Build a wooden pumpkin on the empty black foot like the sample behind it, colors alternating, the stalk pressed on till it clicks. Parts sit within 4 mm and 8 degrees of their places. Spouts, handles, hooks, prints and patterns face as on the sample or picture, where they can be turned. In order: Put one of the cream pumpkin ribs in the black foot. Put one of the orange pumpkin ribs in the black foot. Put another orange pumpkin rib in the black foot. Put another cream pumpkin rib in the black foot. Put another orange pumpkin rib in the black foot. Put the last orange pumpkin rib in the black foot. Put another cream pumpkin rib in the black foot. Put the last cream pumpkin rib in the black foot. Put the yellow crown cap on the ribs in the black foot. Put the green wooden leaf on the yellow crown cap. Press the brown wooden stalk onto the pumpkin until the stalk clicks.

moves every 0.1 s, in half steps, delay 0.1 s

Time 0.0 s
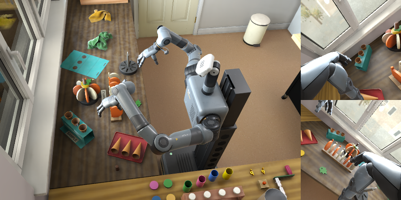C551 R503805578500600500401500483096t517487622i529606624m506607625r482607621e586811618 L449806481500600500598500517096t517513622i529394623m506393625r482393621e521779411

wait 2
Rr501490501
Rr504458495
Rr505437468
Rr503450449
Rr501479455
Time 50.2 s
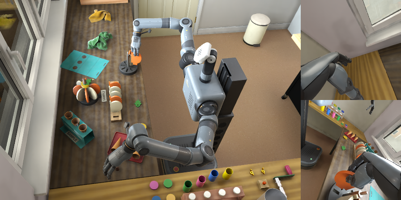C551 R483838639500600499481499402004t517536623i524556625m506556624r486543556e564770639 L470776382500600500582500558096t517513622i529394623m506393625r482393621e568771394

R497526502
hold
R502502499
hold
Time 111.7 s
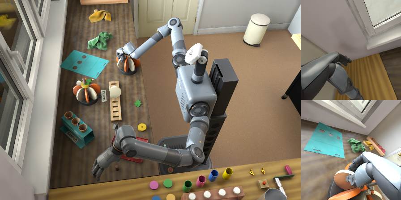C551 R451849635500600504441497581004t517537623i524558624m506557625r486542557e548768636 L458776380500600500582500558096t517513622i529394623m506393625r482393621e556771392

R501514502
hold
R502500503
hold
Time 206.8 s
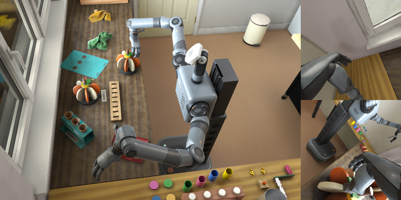C551 R478840643481598491535498406047t517515624i526579625m506579625r487540567e550766635 L458776380500600500582500558096t517513622i529394623m506393625r482393621e556771392

R504500502
R505500504
R507500507
R509500511
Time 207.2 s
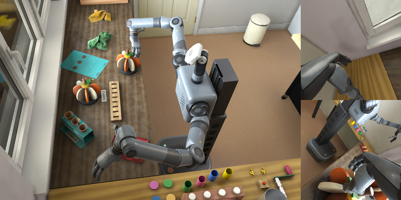C551 R479840644481598491535498406047t517515624i526579625m506579625r487540567e550766635 L458776380500600500582500558096t517513622i529394623m506393625r482393621e556771392

R505502516
R499502522
R498502523
R497502521
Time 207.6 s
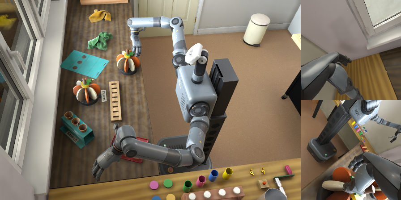C551 R480840648481598491535498406047t517515624i526579625m506579625r487540567e549767636 L459776380500600500582500558096t517513622i529394623m506393625r482393621e556771392

R496502517
R497500511
R500500507
R501500506
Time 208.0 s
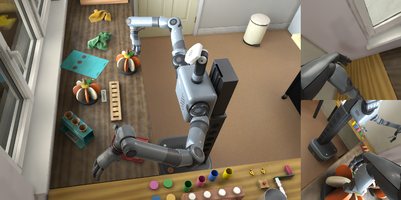C551 R479840651481598491535498406047t517515624i526579625m506579625r487540567e547767636 L458776380500600500582500558096t517513622i529394623m506393625r482393621e556771392

R500500504
R499500506
R499500506
R499500506
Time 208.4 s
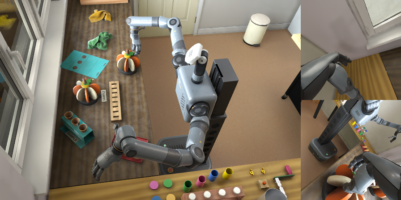C551 R479840652481598491535498406047t517515624i526579625m506579625r487540567e546768636 L458776380500600500582500558096t517513622i529394623m506393625r482393621e556771392

R499500506
R500500504
R500500504
hold
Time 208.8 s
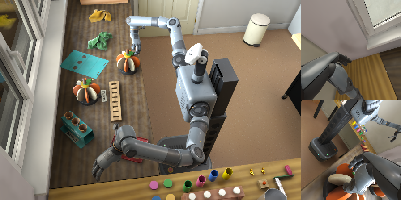C551 R479840653481598491535498406047t517515624i526579625m506579625r487540567e545768636 L458776380500600500582500558096t517513622i529394623m506393625r482393621e556771392

hold
hold
R503498501
R506496499
R510490496
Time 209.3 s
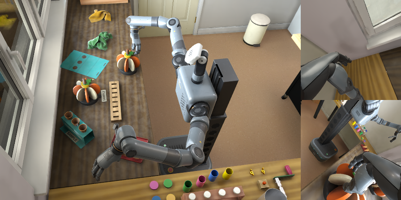C551 R479840654482598491535498406047t517515624i526579625m506579625r487540567e546768636 L458776380500600500582500558096t517513622i529394623m506393625r482393621e556771392

R514480496
R517462494
R519444493
R525428491e544492499
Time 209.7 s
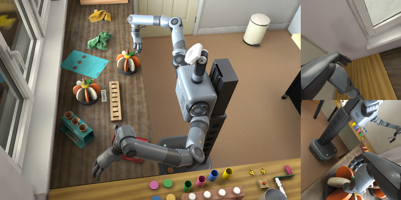C551 R482834652481598491535498406047t517515624i526579625m506579625r487540567e552765635 L458776380500600500582500558096t517513622i529394623m506393625r482393621e556771392

R529416487
R533412484
R533418484
R525436487
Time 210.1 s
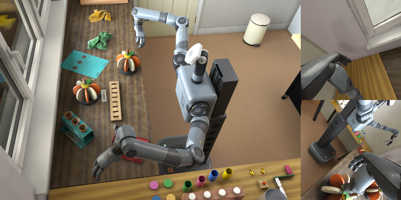C551 R489816649481598491534498406047t517515624i526579625m506579625r487540567e563764634 L459776380500600500582500558096t517513622i529394623m506393625r482393621e556771392

R515456491
R507480496
R502496499
hold
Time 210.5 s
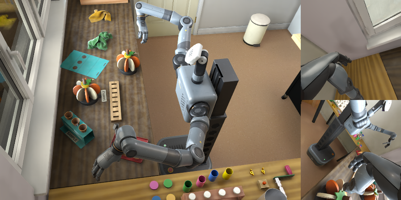C551 R492808648481598491534498406047t517515624i526579625m506579625r487540567e565763634 L458776380500600500582500558096t517513622i529394623m506393625r482393621e556771392

hold
hold
hold
hold
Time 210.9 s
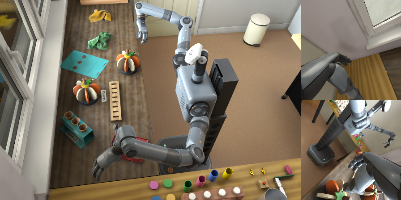C551 R492808648481598491534498406047t517515624i526579625m506579625r487540567e565763634 L459776380500600500582500558096t517513622i529394623m506393625r482393621e556771392

hold
hold
hold
hold
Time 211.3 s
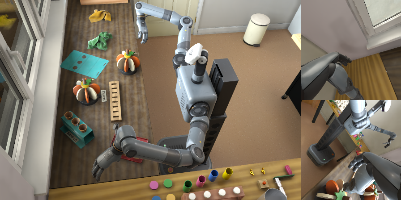C551 R491808648481598491534498406047t517515624i526579625m506579625r487540567e565763634 L458776380500600500582500558096t517513622i529394623m506393625r482393621e556771392

done
